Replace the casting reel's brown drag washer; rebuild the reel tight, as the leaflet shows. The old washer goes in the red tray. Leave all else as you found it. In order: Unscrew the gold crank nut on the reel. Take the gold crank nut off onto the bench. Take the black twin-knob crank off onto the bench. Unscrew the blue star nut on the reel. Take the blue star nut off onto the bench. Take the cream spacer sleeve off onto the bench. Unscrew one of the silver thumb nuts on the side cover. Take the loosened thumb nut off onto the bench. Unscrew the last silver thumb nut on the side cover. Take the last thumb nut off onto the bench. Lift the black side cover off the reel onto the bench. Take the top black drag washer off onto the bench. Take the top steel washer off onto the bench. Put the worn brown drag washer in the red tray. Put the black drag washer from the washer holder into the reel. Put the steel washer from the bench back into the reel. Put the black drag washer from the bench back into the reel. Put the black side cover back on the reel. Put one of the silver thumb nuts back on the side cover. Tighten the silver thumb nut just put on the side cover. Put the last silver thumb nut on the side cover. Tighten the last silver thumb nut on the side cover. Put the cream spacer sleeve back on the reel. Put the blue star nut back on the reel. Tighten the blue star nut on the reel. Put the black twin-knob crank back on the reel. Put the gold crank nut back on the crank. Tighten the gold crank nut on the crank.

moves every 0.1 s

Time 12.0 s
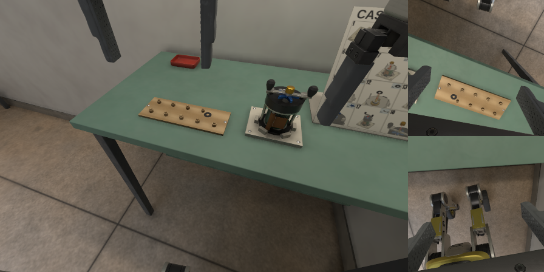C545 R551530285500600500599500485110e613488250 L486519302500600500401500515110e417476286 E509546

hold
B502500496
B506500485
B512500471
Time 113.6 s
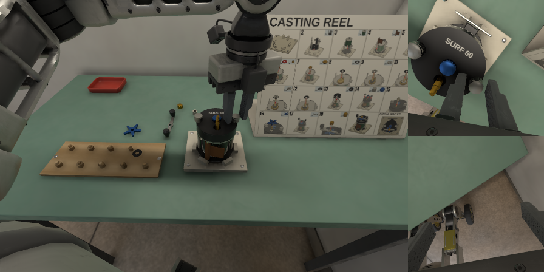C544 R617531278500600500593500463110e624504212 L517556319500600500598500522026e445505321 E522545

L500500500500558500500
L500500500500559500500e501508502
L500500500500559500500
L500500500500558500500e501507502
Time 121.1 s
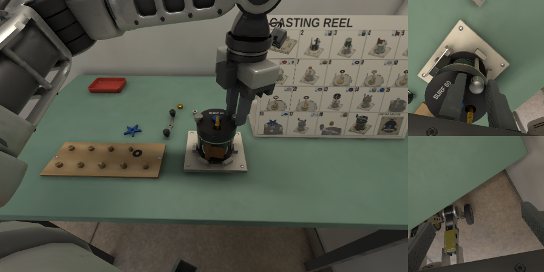C544 R616531278500600500593500463110e624504211 L517556319500600500535500406026e446511323 E522545

L500501500500534500500
L500500500500512500500
hold
hold
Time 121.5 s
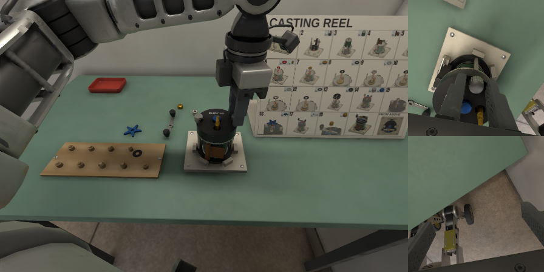C544 R617531278500600500593500463110e624504211 L517556319500600500516500401026e446512323 E522545

L500500500500499500474
hold
hold
hold
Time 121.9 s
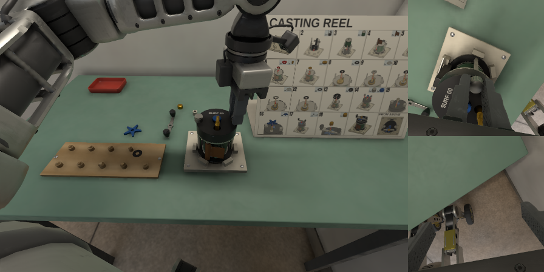C544 R617531278500600500593500463110e624504211 L517556319500600500516500401016e446512323 E522545

L500500500500496500500
L500500500500478500500e499495499
L500500500500457500500
L499500500500448500500e498492498
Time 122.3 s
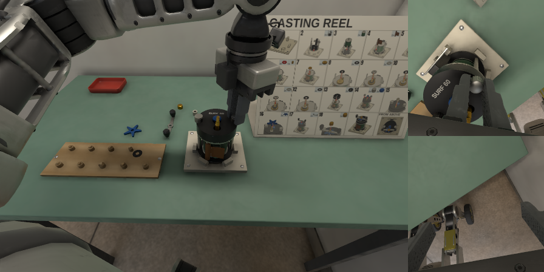C544 R617531278500600500593500463110e624504211 L517556319500600500556500417016e446511323 E522545

L499500500500446500500
L499500500500446500500
L500500500500446500500e500492498
L500501500500446500500
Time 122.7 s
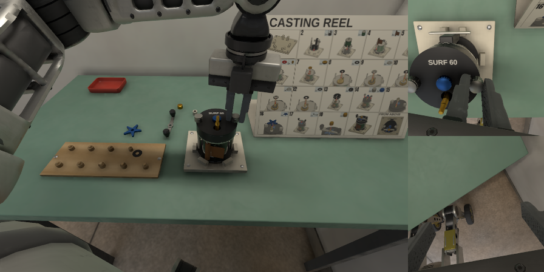C544 R617531278500600500593500463110e624504212 L517556319500600500599500484016e445508322 E522545

L499500500500446500500e499491497
L499500500500446500500
L499500500500446500500
L499501500500446500500e500490497
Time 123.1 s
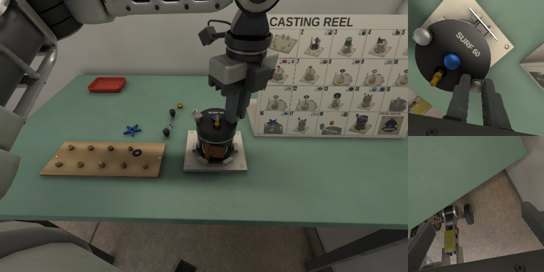C544 R617531278500600500593500463110e624504212 L517555319500600500579500561016e445504321 E522545

L500501500500446500500
L500501500500446500500
L500500500499446500500e500492497
L499500500500446500500
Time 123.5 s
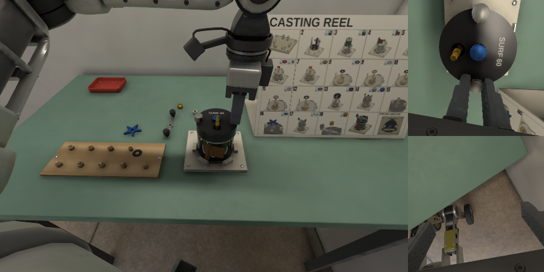C544 R616531278500600500593500463110e624504212 L517555319500600500509500600016e445500320 E522545

L500500500500446500500
L500501500500446500500e501489496
L500500500500446500500
L500500500500446500500
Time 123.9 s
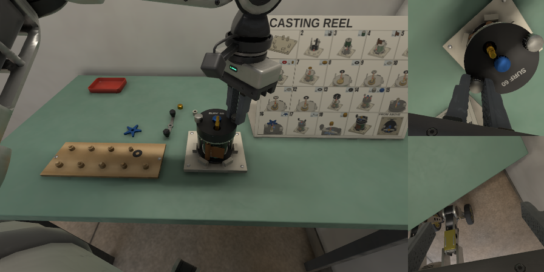C544 R617531278500600500593500463110e624504212 L517556319500600500434500575016e445496318 E522545

L500500500500446500500e502489494
L500500500500446500500
L500500500500446500500e502488494
L500500500500446500500
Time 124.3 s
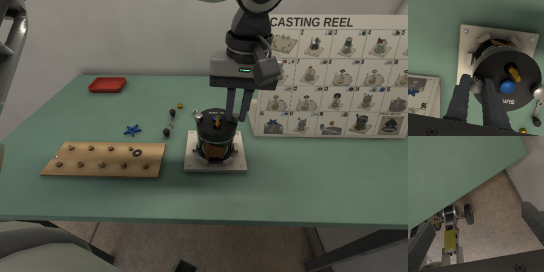C544 R616531278500600500593500463110e624504212 L517555319500600500400500503016e446491316 E522545

L500500500500446500500e503487493
L500500500500446500500
L500500500500446500500
L500500500500446500500e504486491
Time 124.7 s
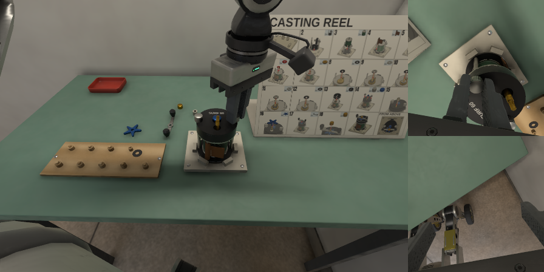C544 R617531278500600500593500463110e624504212 L517555319500600500430500429016e447486313 E522545

L500500500500450500510
L500500500500469500500
L500500500500489500500
hold
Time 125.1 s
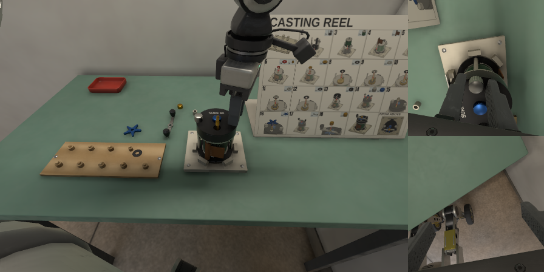C544 R617531278500600500593500463110e624504212 L517555319500600500462500408026e448482310 E522545

L500500500500504500500
L500500500500525500500
L500500501500547500500e497510507
L500501501500556500500
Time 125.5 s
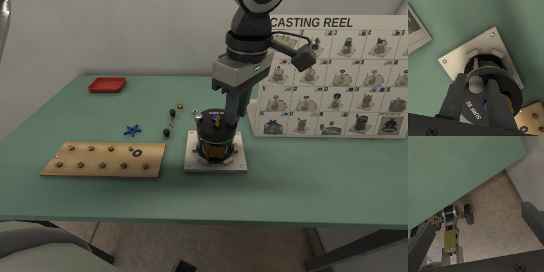C544 R617531278500600500593500463110e624504211 L517555319500600500424500435026e447485312 E522545

L500500500500558500500
L500500500500558500500e497513507
L500500500500558500500
L500500500500558500500
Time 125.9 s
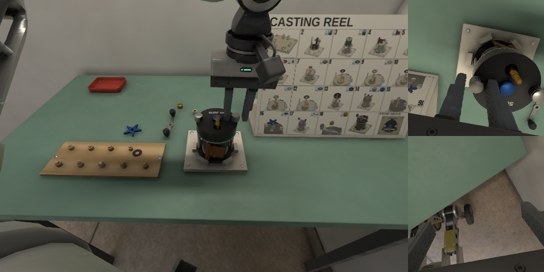C544 R617531278500600500593500463110e624504212 L517555319500600500402500518026e446491316 E522545

L500501500500558500500e499511506
L500501500500558500500
L500500500500558500500
L500500500500558500500e499510504
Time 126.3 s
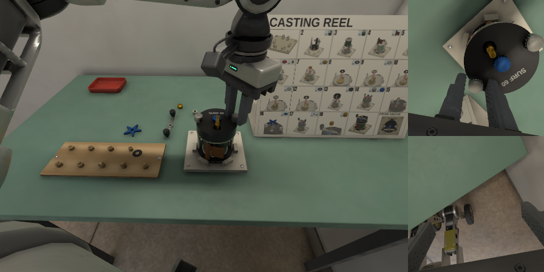C544 R617531278500600500593500463110e624504212 L517555319500600500451500587026e445497318 E522545

L500500500500558500500
L500500500500558500500
L500500500500558500500e500507503
L500500500500558500500
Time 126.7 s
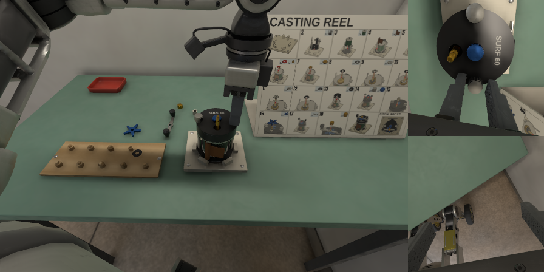C544 R616531278500600500593500463110e624504212 L517555319500600500535500593026e445501320 E522545

L500500500501559500500
L500501500500558500500
L500500500500558500500e501507502
L500500500500558500500
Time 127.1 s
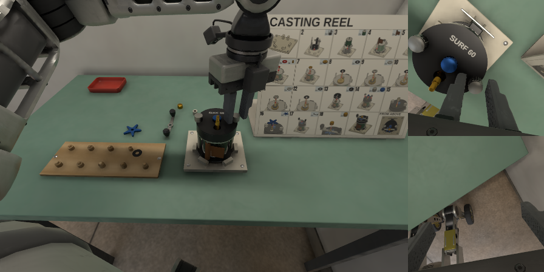C544 R617531278500600500593500463110e624504212 L517555319500600500595500532026e445505321 E522545

L500500500500558500500
L500500500500558500500e500507502
L500500500500558500500
L500500500500559500500e500506502
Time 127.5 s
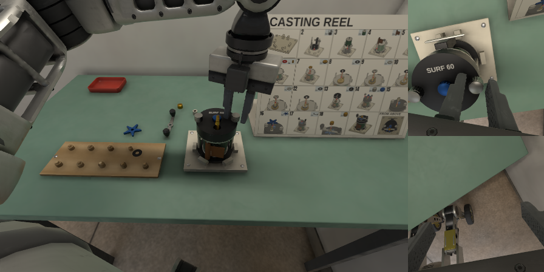C544 R617531278500600500593500463110e624504212 L517555319500600500590500457026e446508322 E522545

L500500500500559500500
L500500500500558500500
L500500500500554500500e500505501
L500500500500534500500
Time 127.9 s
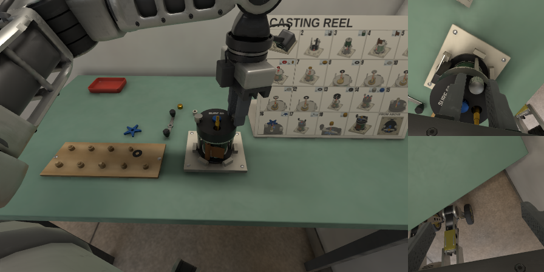C544 R617531278500600500593500463110e624504211 L517556319500600500520500402026e446511323 E522545

hold
hold
hold
L500500500500500500474
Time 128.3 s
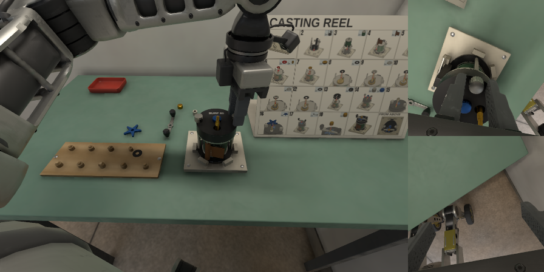C544 R617531278500600500593500463110e624504211 L517555319500600500516500401021e446512323 E522545

hold
hold
hold
L500500500500487500500
L500500500500463500500
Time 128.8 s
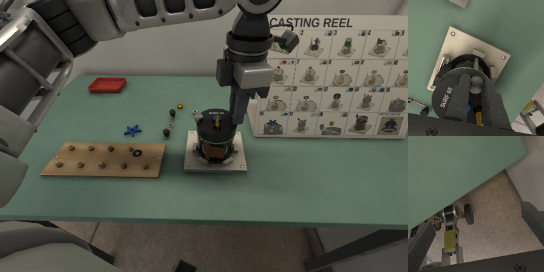C544 R617531278500600500593500463110e624504212 L517555319499600500524500403017e446511323 E522545

L500500500500447500500e498492498
L499500500500443499500
L499500500500442500500
L500500500500442500500e499492498
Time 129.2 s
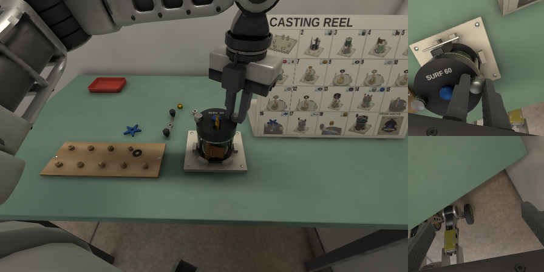C544 R617531278500600500593500463110e624504212 L517555319500600500588500452017e445509322 E522545

L500500500500442500500
L500500500500442500500
L500500500500441500500e499490497
L499500500500441500500
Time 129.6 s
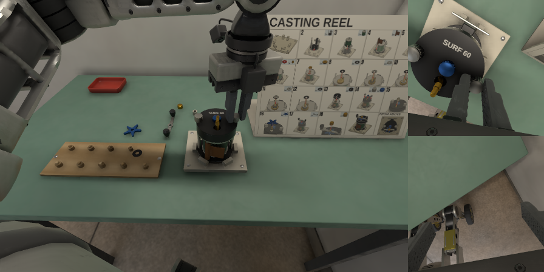C544 R616531278500600500593500463110e624504212 L517555319500600500593500537017e445505321 E522545

L499500500500442500500
L500500500500442500500e500491497
L500500500500442500500
L500500500500442500500
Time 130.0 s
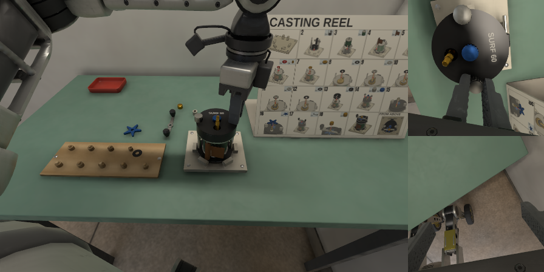C544 R617531278500600500593500463110e624504212 L517555319500600500531500595017e445501320 E522545

L500500500500442500500e500489496
L500500500500442500500
L500500500500442500500e501488495
L500500500500442500500
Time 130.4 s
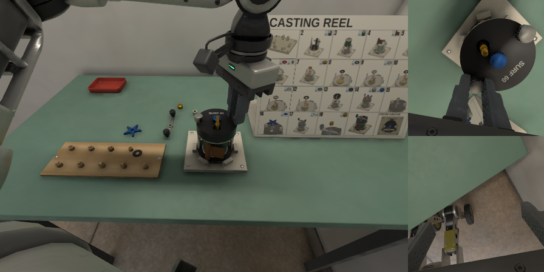C544 R617531278500600500593500463110e624504211 L517555319500600500446500584017e445496318 E522545

L500500500500442500500
L500500500500442500500e501487494
L500500500500441500500
L500500500500441500500
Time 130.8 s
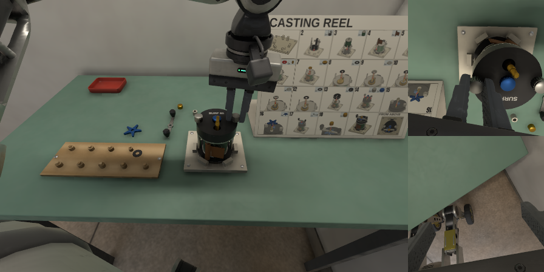C544 R617531278500600500593500463110e624504212 L517555319500600500401500512017e446492316 E522545

L500500500500442500500e503486492
L500500500500442500500
L500500500500442500500
L500500500500442500500e504485490
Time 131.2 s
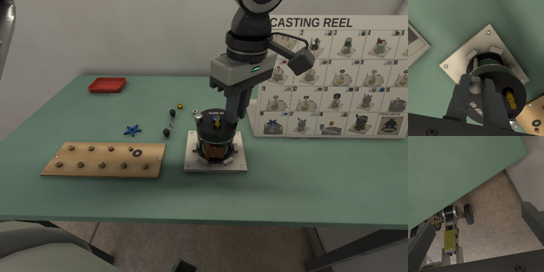C544 R617531278500600500593500463110e624504212 L517555319500600500427500431017e447486313 E522545

L500500500500455500510
L500500500500478500500
hold
hold
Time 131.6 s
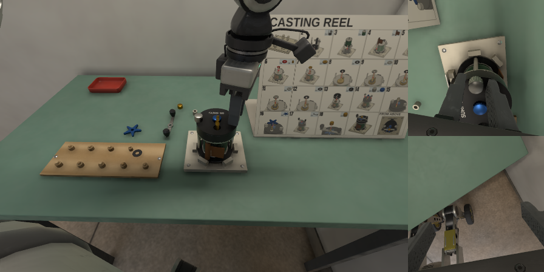C544 R617531278500600500593500463110e624504212 L517555319500600500462500408027e448483310 E522545

L500500500500514500500
L500500500500536500500
L500500500500551500500e497512508
L500500500500556500500
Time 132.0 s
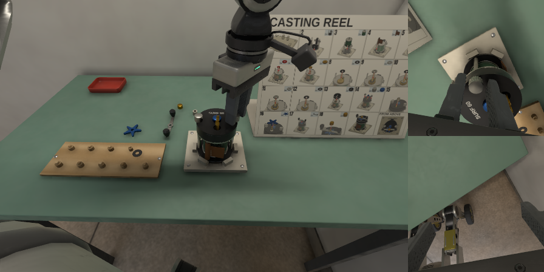C544 R617531278500600500593500463110e624504211 L517555319500600500424500435027e447486313 E522545

L500500500500557500500
L500500501500557500500e498512507
L500500500500557500500
L500500500500557500500
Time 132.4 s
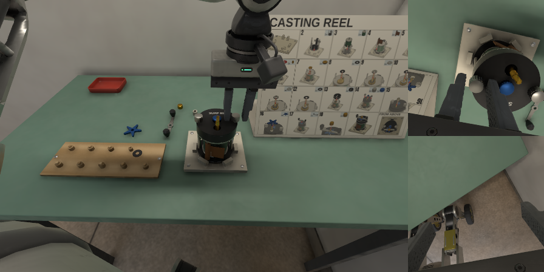C544 R616531278500600500593500463110e624504212 L517555319500600500401500515027e446492316 E522545

L500501500500557500500e499511505
L500500500500556500500
L500500500500557500500
L500500500500557500500e500509504
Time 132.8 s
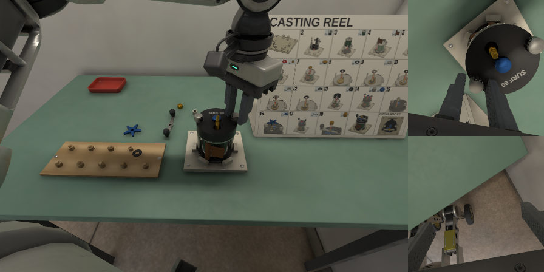C544 R617531278500600500593500463110e624504212 L517555319500600500447500585027e445497319 E522545

L500500500500557500500
L500500499500557500500
L500500500500557500500e500508503
L500500500500557500500
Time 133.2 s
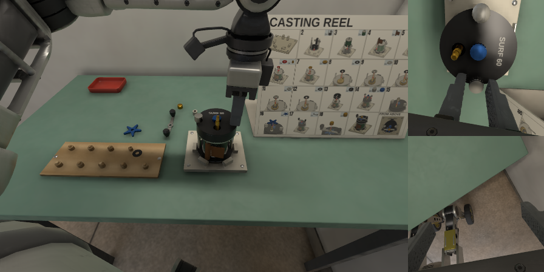C544 R617531278500600500593500463110e624504211 L517555319500600500530500595027e445501320 E522545

L500500500500556500500
L500500501500556500500e500509503
L500500500500544500500
L500500500500521500500
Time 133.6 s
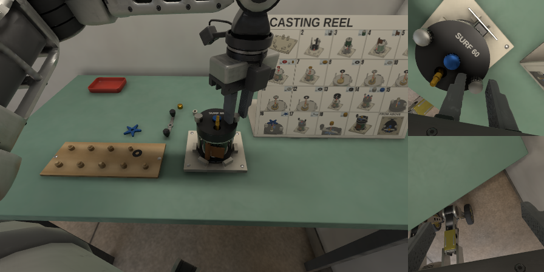C544 R617531278500600500593500463110e624504212 L517555319500600500588500547027e445505321 E522545

L500500500500506500500
hold
hold
L500501500500499500473
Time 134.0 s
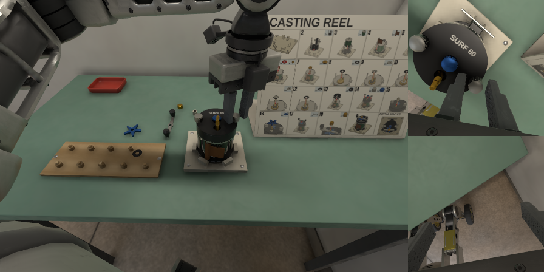C544 R617531278500600500593500463110e624504212 L517555319500600500591500542027e445505321 E522545

hold
L500500500
hold
hold
